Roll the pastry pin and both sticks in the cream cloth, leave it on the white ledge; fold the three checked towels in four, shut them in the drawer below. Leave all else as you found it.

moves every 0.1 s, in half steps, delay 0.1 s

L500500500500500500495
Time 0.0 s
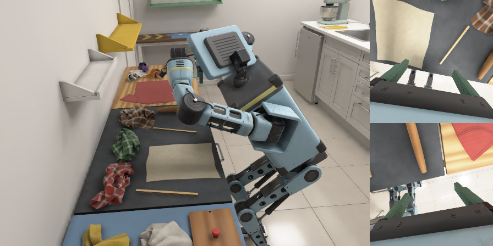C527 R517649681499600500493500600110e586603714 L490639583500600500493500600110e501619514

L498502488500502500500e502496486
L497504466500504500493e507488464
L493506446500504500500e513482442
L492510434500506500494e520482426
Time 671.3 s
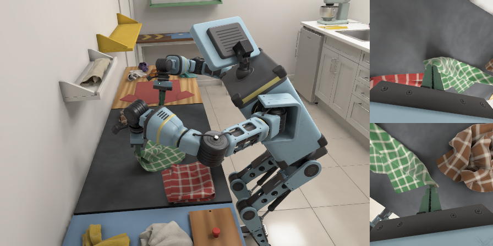C527 R458668631489595470430514570002e513636703 L442667515490596525493475596001e516635470

R486512502504496500500 L472538507494496498500
R494504502 L476544515496496500500
L477550521496496500500
L479552525496494500500
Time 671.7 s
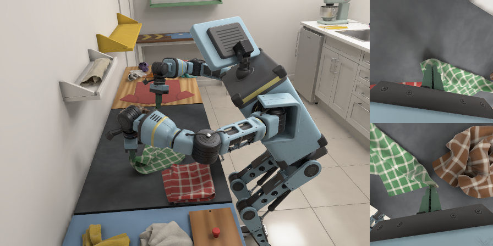C527 R456670632489595471429513569002e512637702 L437675517490597521490478597001e512638476

L481550528496494502500
L485540524496496502500
L492530518496496502500
L496516510
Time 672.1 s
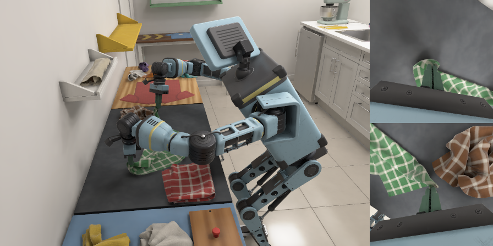C527 R456670632489595471429513569002e512637702 L434685523489598518487481597001e509642480

hold
hold
L500498500500500500510
L500498500500500500508
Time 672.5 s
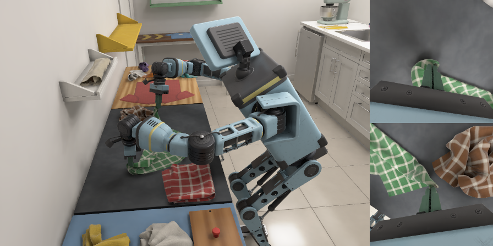C527 R456670632489595471429513569002e512637702 L433686524488598517486481597010e509642481

hold
hold
L500500500500500500510
hold
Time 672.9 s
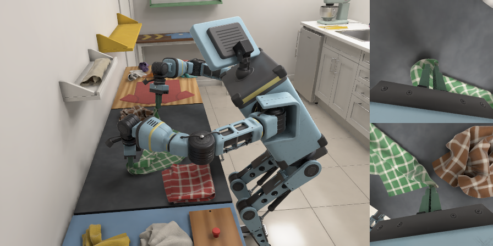C527 R456670632489595471429513569002e512637702 L433686524488598517486481597016e509642481

hold
hold
L500496500500500500504
L502484500
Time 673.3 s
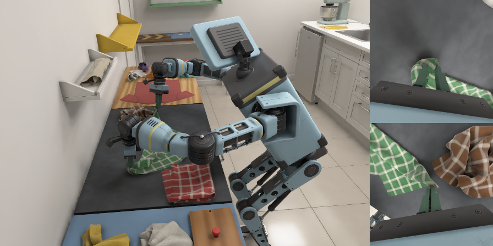C527 R456670632489595471429513569002e512637702 L433686523488598517486481597023e509642481

L504468500500500500504
L508458500
L512456502500498498500
L518472506496494496500
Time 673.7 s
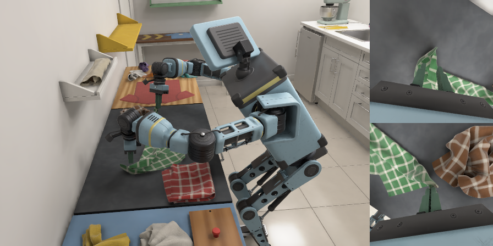C527 R456670632489595471429513569002e512637702 L435676524489598517484482597027e510638480

L528490513494490494503
L539500529492486494500
L553502545492486494500
L564502562492486492500
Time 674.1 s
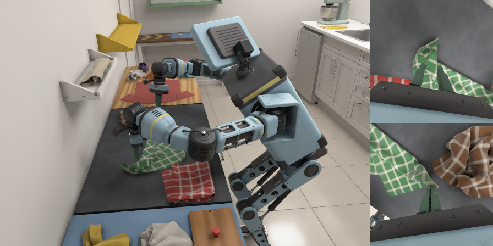C527 R456670632489595471429513569002e512637702 L444676530491599511476488596030e510637479

L570502570492484492500
L574502576494484492500
L574502578494486492503e487492524
L570502578492486490500
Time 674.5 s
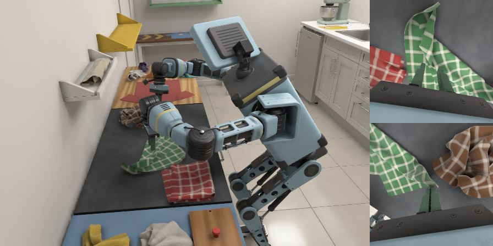C527 R456670632489595471429513569002e512636702 L460677546496600504464495593033e508637482

L566502578492484492500
L560508576496482494500
L556510575500482498500
L556514581500482498500
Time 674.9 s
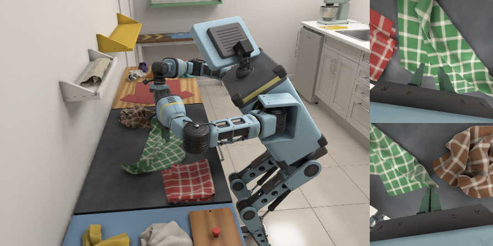C527 R456670632489595471429513569002e512636702 L474678562500600500452500588033e504637492

L556516587500480498500
L554520589502480500500
L552522587502480500500
R500500500 L546522579500480500500
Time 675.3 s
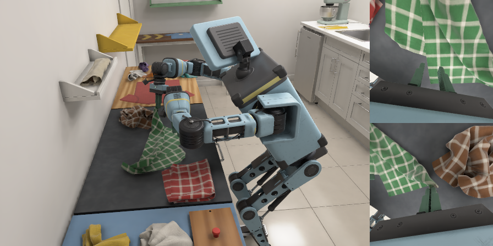C527 R456670632489595471429513569002e512636702 L486682582500600500439500579033e500639506

L540520571500480500500
L531516557502480500500
L521512541502482500500
L511506520500490500500
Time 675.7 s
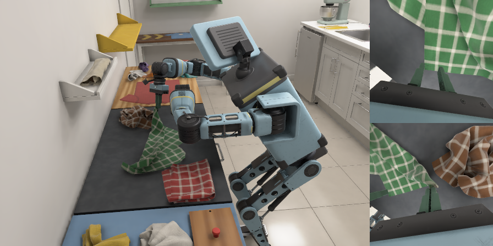C527 R456670632489595471429513569002e512636702 L494686594500600500428500569033e499641517

L504502506
hold
hold
L500516504500498500497
L502530508500498500496
